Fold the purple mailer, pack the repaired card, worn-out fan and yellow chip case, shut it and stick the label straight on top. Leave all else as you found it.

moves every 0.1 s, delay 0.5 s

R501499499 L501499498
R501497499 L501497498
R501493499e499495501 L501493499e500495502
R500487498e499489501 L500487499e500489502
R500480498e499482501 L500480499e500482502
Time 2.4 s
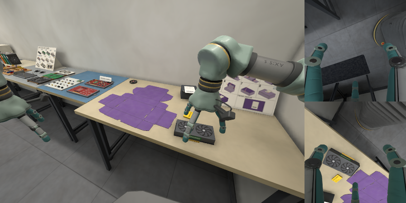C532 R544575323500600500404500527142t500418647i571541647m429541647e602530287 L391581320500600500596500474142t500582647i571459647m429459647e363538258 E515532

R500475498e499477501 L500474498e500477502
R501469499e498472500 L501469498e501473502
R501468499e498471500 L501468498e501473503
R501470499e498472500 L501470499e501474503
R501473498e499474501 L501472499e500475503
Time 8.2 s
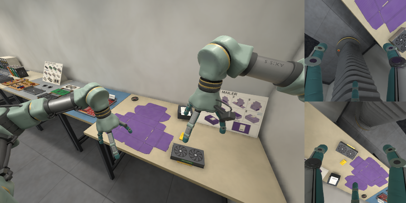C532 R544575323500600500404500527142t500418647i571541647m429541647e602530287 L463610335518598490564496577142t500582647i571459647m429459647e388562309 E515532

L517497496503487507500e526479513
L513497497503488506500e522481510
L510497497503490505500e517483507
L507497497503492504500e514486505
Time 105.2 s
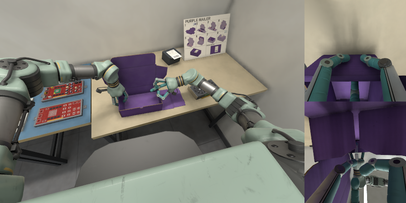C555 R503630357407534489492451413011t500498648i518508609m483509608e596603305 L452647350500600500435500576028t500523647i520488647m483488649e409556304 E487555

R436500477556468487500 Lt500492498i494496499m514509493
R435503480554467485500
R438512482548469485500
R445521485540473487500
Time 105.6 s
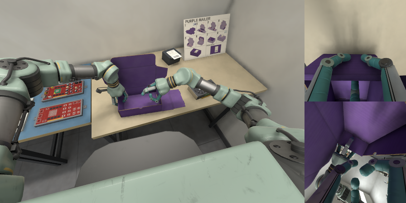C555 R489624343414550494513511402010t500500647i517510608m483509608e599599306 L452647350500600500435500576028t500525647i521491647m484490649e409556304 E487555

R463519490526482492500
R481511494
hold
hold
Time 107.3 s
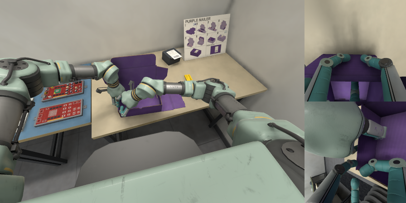C555 R457634332429570507565569468010t500499647i517510608m483509608e568595323 L452648350500600500435500576027t500524646i521489646m485490649e410556304 E487555

Rt500507498 Lt500500501i499497503
R501511501t500508497 Lt500498501i497496502
R502514501t500509497 L500502500t500497500i495495501m513509494
R503517502t500510495 L500503500t500495498i494494498m514509493
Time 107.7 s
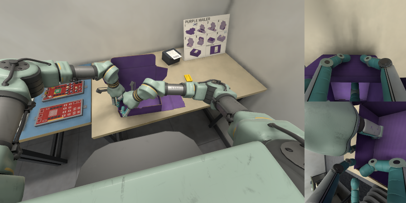C555 R458635332428569507564570469013t500494649i517510608m483509608e570596323 L452648351500600500436500576025t500523646i520489646m486491648e410557305 E487555

Rt500511495
R503517502t500513494
hold
Rt500515493
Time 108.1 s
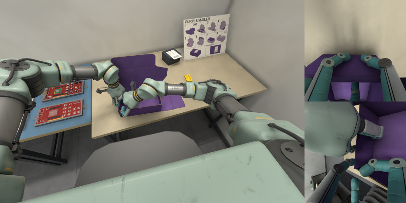C555 R458635332428569507564570469013t500494649i517510608m483509608e570596323 L452648351500600500435500576027t500524648i522490648m486492648e410557305 E487555

Rt500516492
Rt500517491
Rt500518491
Rt500519490 Lt500501500i499501499m513507492
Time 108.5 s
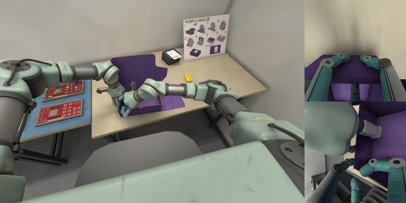C555 R458635333427568507564571469014t500493650i517510608m483509608e570596322 L452649351500600500435500576023t500523647i520488647m489493648e410557306 E487555

Rt500519489 Lm514508491
Rt500520488 Lt500501500
Rt500521488 Li497499499
Rt500522487 L500500500t500498499i496498499
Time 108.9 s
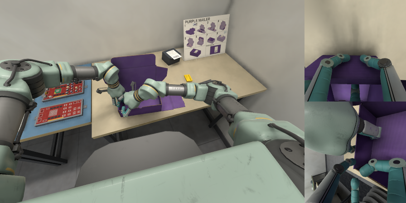C555 R458635333427568507563571469014t500494650i517510608m483509608e570596322 L452649351500600500436500576022t500522647i520488647m489494647e410557306 E487555

R504517501t500522486 Lt500497499i495496500
Rt500523486 Lt500496499i494495500
Rt500523485
Rt500523485
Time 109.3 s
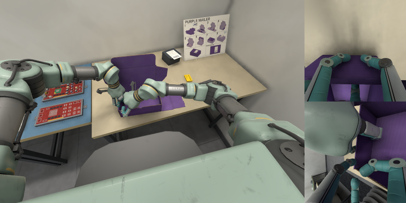C555 R458635333427568507563571469013t500495649i517510608m483509608e570596322 L452649351500600500435500576022t500524647i521490646m491495646e410558306 E487555

Rt500523485
Rt500524484
Lt500500501i500499500
Rt500525483
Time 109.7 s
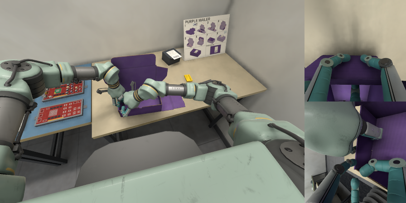C555 R458635333427568508563571470012t500496649i517510608m483509608e570596322 L452649351500600500435500576021t500523646i520489646m491495646e410558306 E487555

hold
Li498498500
Rt500525482 Lt500498499i497497501
Rt500526482 Lt500497498i495496500
Rt500526481 L500500501
Rt500526481
Rt500526481
Lt500500501i499500499
Rt500527480
Li498500499
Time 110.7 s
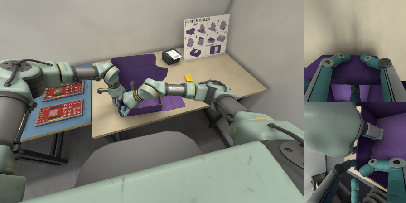C555 R457634333427568508563571470011t500498648i517510608m483509608e570596322 L453649351500600500435500576021t500523647i521489647m492496646e411558305 E487555

Lt500499500i496499499
Lt500498500i495498499
R507520500 L500502500t500497499i494497499
R508522500 L500504500
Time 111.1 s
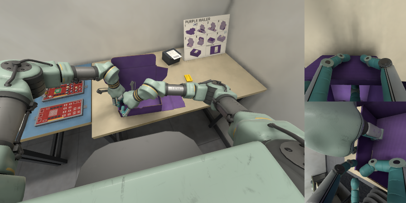C555 R457634333427568508563571470011t500498648i517510608m483509608e570596322 L452649351500600500436500576021t500523646i521489647m492495646e411558306 E487555

R508524500 L501505500
R509525500t500526480 L501507500
R509526500 L501508500
R509527500 L501509500t500501500i499500501
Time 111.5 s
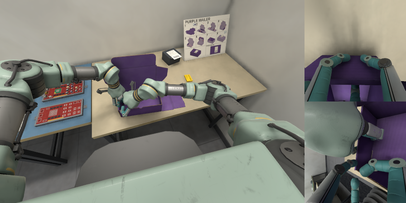C555 R457634333427568508563572470011t500499647i517510608m483509608e570596322 L453649351500600500435500576021t500523647i521489646m492495646e411558306 E487555

L501509500i498500501
Lt500501500
R507526501 Li495498500
Rt500528480 Lt500499500i493496499
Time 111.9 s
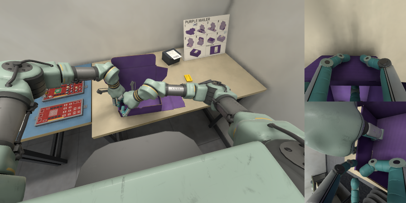C555 R457635334426567508563572470011t500498648i517510608m483509608e570597322 L452650352500600500435500576020t500522647i520489646m493495645e411558306 E487555

Lt500497500i492495498
hold
hold
R505520501 L500504500t500499500i498499499
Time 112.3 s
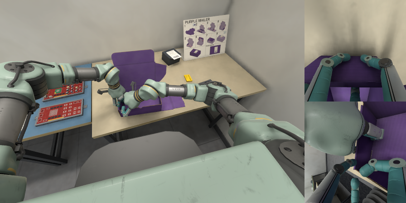C555 R458635334426567508562573471012t500496648i517510608m483509608e571597323 L452651352500600500435500576021t500524647i522490648m494496644e411559307 E487555

R502513500 L500501500t500498500i497498498
R499507500 L500499500i495498497
R498500499 L500498499t500497499i493497497
R499492498 L500498499t500497499i492497498
R501485497t500522483 Lt500497498i490497498
R502485496t500518485
Rt500493505
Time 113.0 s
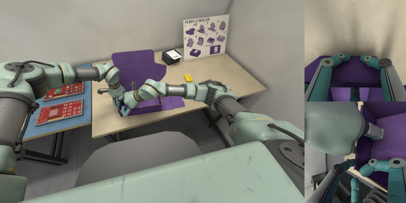C555 R457635334426567508563572470012t500497648i517510608m483509608e570597323 L452650352500600500435500576021t500523647i522489647m494495644e411559306 E487555

Rt500480515 Lt500501501i499501501
Rt500479515 Li499501501
Rt500487509 Li499501501
Rt500494504 Lt500498500i497499500
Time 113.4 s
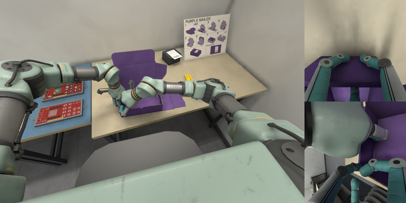C555 R457633332430571507565568467022t500519634i517510608m483509608e569594323 L453650351500600500435500576021t500522647i520488646m493494645e411558304 E487555

Lt500495499i495497499
Lt500493498i494495498
Lt500511500i508495500m495497499
Lt500515499i511495500m492496500
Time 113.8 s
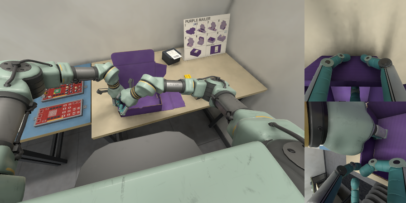C555 R457630332430571507565568467014t500506643i517510608m483509608e568593324 L452650350500600500435500576021t500525647i521490647m493496644e410558304 E487555

Lt500514498i512495500m492496499
Lt500509499i510496500m492497499
Lt500500501i501500500m492497498
Lt500496501i496502500m492496498
Lt500495501m492496498
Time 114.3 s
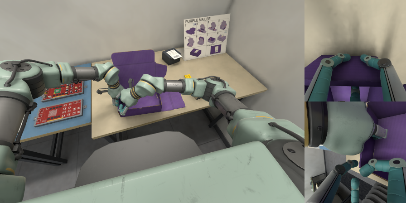C555 R457630332430571507566568467010t500500647i517510608m483509608e568593324 L452650350500600500435500576022t500525647i522490647m493496644e410558304 E487555

Lt500496500m490493500
Lt500495501i495502501m490493503
Lt500495500i493502501m495495504
Lt500495500i492502501m504501503
